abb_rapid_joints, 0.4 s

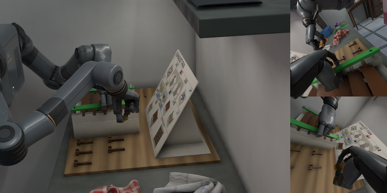R joints 22 58 -19 127 74 -73 -7, 502 -160 150, 0 0 -100, 52 85 0, 10, tips 17 28 107, 25 63 109, 6 45 63, -14 43 57. L joints 22 33 -30 131 61 -85 -14, 431 16 120, 0 -5 -100, -20 98 -4, 4, tips 18 -33 106, 25 -60 107, 6 -45 64, -14 -43 56. Torso joints 629. Base. Camera 496 -1497 741, 5 93 -36, 100 -8 -5
T_ROB_R: MoveAbsJ [22.4,58.4,-19.3,127.3,74.2,-73.4,-6.9], vmax, fine, tool0;
T_ROB_R: g_MoveTo 9.5;
T_ROB_R: Set_thumb [17.4,27.9,107.4];
T_ROB_R: Set_index [25.4,62.9,108.9];
T_ROB_R: Set_middle [5.6,44.9,63.1];
T_ROB_R: Set_ring [-13.5,42.7,56.5];
T_ROB_L: MoveAbsJ [22.4,32.9,-30.5,130.8,60.5,-84.6,-14.1], vmax, fine, tool0;
T_ROB_L: g_MoveTo 3.5;
T_ROB_L: Set_thumb [17.9,-32.5,106.3];
T_ROB_L: Set_index [25.2,-60.2,107.4];
T_ROB_L: Set_middle [5.6,-44.9,63.5];
T_ROB_L: Set_ring [-13.6,-43.2,56.5];
Set_torso [628.5];
Set_base [0.0,0.0,0.0];

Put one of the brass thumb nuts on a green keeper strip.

T_ROB_R: MoveAbsJ [22.5,58.5,-19.3,127.3,74.3,-73.4,-6.9], vmax, fine, tool0;
T_ROB_R: g_MoveTo 0.0;
T_ROB_R: Set_thumb [17.7,34.3,104.8];
T_ROB_R: Set_index [24.4,55.0,105.2];
T_ROB_R: Set_middle [5.6,44.4,63.5];
T_ROB_R: Set_ring [-13.5,42.8,56.5];
T_ROB_L: MoveAbsJ [22.1,33.0,-30.8,130.4,60.2,-84.2,-14.5], vmax, fine, tool0;
T_ROB_L: g_MoveTo 0.0;
T_ROB_L: Set_thumb [18.5,-39.9,104.8];
T_ROB_L: Set_index [24.9,-53.2,105.7];
T_ROB_L: Set_middle [5.6,-45.0,63.4];
T_ROB_L: Set_ring [-13.5,-42.8,56.5];
